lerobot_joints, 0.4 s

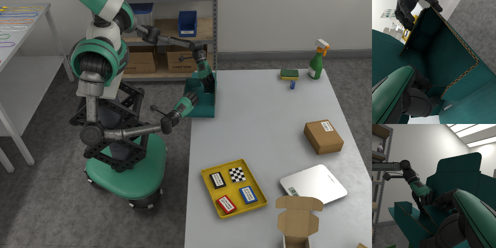R joints -7 31 -6 110 115 -47 -61, 407 -92 829, 12 81 -57, 62 39 68, 75, tips 16 5 126, 21 94 126, 4 97 125, -12 97 122, -27 94 107. L joints 38 36 -40 100 65 -60 -60, 518 86 786, 37 0 -93, -3 100 -1, 0, tips 17 -44 122, 16 -55 126, 6 -45 62, -10 -43 56, -22 -42 51. Torso joints 226. Base. Camera 534 -1372 1917, -8 71 -70, 100 5 -6
{"right_j1.pos": -7.0, "right_j2.pos": 31.0, "right_j3.pos": -5.8, "right_j4.pos": 110.1, "right_j5.pos": 114.6, "right_j6.pos": -47.0, "right_j7.pos": -60.6, "right_grip.pos": 78, "right_thumb_x.pos": 16.0, "right_thumb_y.pos": 5.0, "right_thumb_z.pos": 125.8, "right_index_x.pos": 20.9, "right_index_y.pos": 94.1, "right_index_z.pos": 126.2, "right_middle_x.pos": 4.0, "right_middle_y.pos": 96.5, "right_middle_z.pos": 125.3, "right_ring_x.pos": -12.0, "right_ring_y.pos": 97.3, "right_ring_z.pos": 121.7, "right_little_x.pos": -27.4, "right_little_y.pos": 93.8, "right_little_z.pos": 107.5, "left_j1.pos": 37.6, "left_j2.pos": 36.4, "left_j3.pos": -40.4, "left_j4.pos": 100.1, "left_j5.pos": 64.6, "left_j6.pos": -60.5, "left_j7.pos": -60.1, "left_grip.pos": 0, "left_thumb_x.pos": 17.5, "left_thumb_y.pos": -44.4, "left_thumb_z.pos": 122.4, "left_index_x.pos": 16.1, "left_index_y.pos": -54.9, "left_index_z.pos": 125.9, "left_middle_x.pos": 6.2, "left_middle_y.pos": -45.1, "left_middle_z.pos": 62.1, "left_ring_x.pos": -9.8, "left_ring_y.pos": -43.3, "left_ring_z.pos": 55.8, "left_little_x.pos": -22.1, "left_little_y.pos": -41.8, "left_little_z.pos": 50.6, "t1.pos": 225.6, "forward.pos": 0.0, "left.pos": 0.0, "turn_left.pos": 0.0}

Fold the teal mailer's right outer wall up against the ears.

{"right_j1.pos": 4.4, "right_j2.pos": 49.2, "right_j3.pos": -20.2, "right_j4.pos": 121.1, "right_j5.pos": 77.9, "right_j6.pos": -37.6, "right_j7.pos": -13.1, "right_grip.pos": 77, "right_thumb_x.pos": 14.8, "right_thumb_y.pos": 5.6, "right_thumb_z.pos": 125.8, "right_index_x.pos": 20.9, "right_index_y.pos": 93.6, "right_index_z.pos": 126.2, "right_middle_x.pos": 3.7, "right_middle_y.pos": 95.9, "right_middle_z.pos": 125.4, "right_ring_x.pos": -12.8, "right_ring_y.pos": 97.2, "right_ring_z.pos": 121.5, "right_little_x.pos": -27.4, "right_little_y.pos": 92.8, "right_little_z.pos": 107.5, "left_j1.pos": 37.4, "left_j2.pos": 35.6, "left_j3.pos": -41.4, "left_j4.pos": 97.5, "left_j5.pos": 64.6, "left_j6.pos": -60.3, "left_j7.pos": -61.4, "left_grip.pos": 0, "left_thumb_x.pos": 21.0, "left_thumb_y.pos": -77.5, "left_thumb_z.pos": 102.4, "left_index_x.pos": 24.6, "left_index_y.pos": -16.3, "left_index_z.pos": 102.1, "left_middle_x.pos": 6.2, "left_middle_y.pos": -44.7, "left_middle_z.pos": 62.3, "left_ring_x.pos": -10.0, "left_ring_y.pos": -42.7, "left_ring_z.pos": 55.6, "left_little_x.pos": -21.8, "left_little_y.pos": -41.8, "left_little_z.pos": 50.6, "t1.pos": 224.2, "forward.pos": 0.0, "left.pos": 0.0, "turn_left.pos": 0.0}
